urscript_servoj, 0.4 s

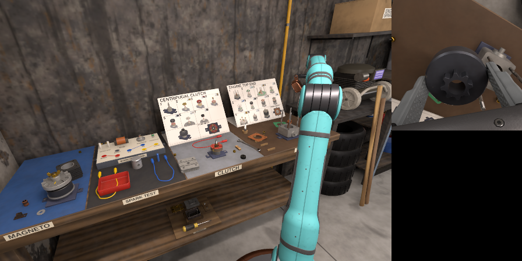R joints 37 19 70 0 91 -88, 690 -467 202, 0 0 -100, -78 62 0, 74. Base. Camera -311 360 583, 90 -13 -42, -18 -98 -6
servoj([0.6380, 0.3235, 1.2148, 0.0012, 1.5953, -1.5387])
rq_move(83)
set_base([0.000, 0.000, 0.0000])

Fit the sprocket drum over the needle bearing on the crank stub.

servoj([0.5070, 0.1752, 1.3803, 0.0041, 1.5812, -1.4076])
rq_move(94)
set_base([0.000, 0.000, 0.0001])
